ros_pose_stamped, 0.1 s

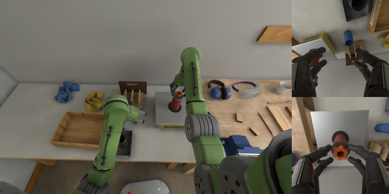R 567 -266 151, 0 0 -100, 15 99 0, 39, tips 18 -28 147, 18 27 147, -18 28 147, -18 -27 146. L 446 5 167, 39 -20 -90, 46 89 0, 72, tips 19 44 146, 18 -44 146, -18 -44 146, -18 44 146. Base. Camera 107 -10 768, 59 -7 -80, -13 -99 0
right_pose: {position: {x: 0.5667, y: -0.2662, z: 0.1514}, orientation: {x: -0.074, y: -0.997, z: -0.002, w: 0.001}}
right_gripper: {position: 0.0388}
right_thumb: {thumb_x: 0.0184, thumb_y: -0.0276, thumb_z: 0.1468}
right_index: {index_x: 0.0184, index_y: 0.0272, index_z: 0.1469}
right_middle: {middle_x: -0.0184, middle_y: 0.0276, middle_z: 0.1470}
right_ring: {ring_x: -0.0184, ring_y: -0.0272, ring_z: 0.1462}
left_pose: {position: {x: 0.4464, y: 0.0051, z: 0.1670}, orientation: {x: 0.232, y: 0.946, z: -0.054, w: 0.221}}
left_gripper: {position: 0.0717}
left_thumb: {thumb_x: 0.0190, thumb_y: 0.0438, thumb_z: 0.1462}
left_index: {index_x: 0.0184, index_y: -0.0439, index_z: 0.1461}
left_middle: {middle_x: -0.0184, middle_y: -0.0438, middle_z: 0.1464}
left_ring: {ring_x: -0.0184, ring_y: 0.0439, ring_z: 0.1463}
base: {forward: 0.0000, left: 0.0000, turn_left: 0.000}

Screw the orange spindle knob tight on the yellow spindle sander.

right_pose: {position: {x: 0.5660, y: -0.2665, z: 0.1515}, orientation: {x: 0.169, y: -0.986, z: -0.002, w: 0.002}}
right_gripper: {position: 0.0390}
right_index: {index_x: 0.0184, index_y: 0.0271, index_z: 0.1470}
right_middle: {middle_x: -0.0184, middle_y: 0.0275, middle_z: 0.1470}
right_ring: {ring_x: -0.0184, ring_y: -0.0270, ring_z: 0.1463}
left_pose: {position: {x: 0.4463, y: 0.0052, z: 0.1670}, orientation: {x: 0.231, y: 0.946, z: -0.054, w: 0.221}}
left_gripper: {position: 0.0721}
left_thumb: {thumb_x: 0.0190, thumb_y: 0.0439, thumb_z: 0.1462}
left_index: {index_x: 0.0184, index_y: -0.0442, index_z: 0.1461}
left_middle: {middle_x: -0.0184, middle_y: -0.0441, middle_z: 0.1464}
left_ring: {ring_x: -0.0184, ring_y: 0.0438, ring_z: 0.1463}
base: {forward: 0.0001, left: 0.0000, turn_left: 0.000}
